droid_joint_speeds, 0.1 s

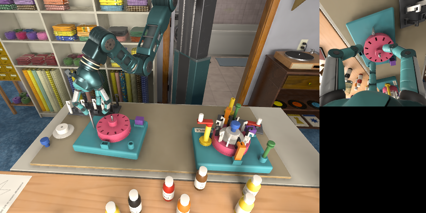R joints -35 40 95 -18 -98 -160, 525 269 175, 0 1 -100, -99 -10 0, 56, tips 0 -37 152, 32 18 152, -31 18 152. Torso joints 707. Base. Camera 570 830 559, -39 -70 -59, -87 49 0

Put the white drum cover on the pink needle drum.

[0.37, 0.29, -0.69, 0.00, 0.37, 0.15, 0.60, 0.000, 0.000, 0.000, 0.000, 0.000, 0.000, 0.000, 0.000, 0.000, 0.000, 0.000, 0.000, 0.00]
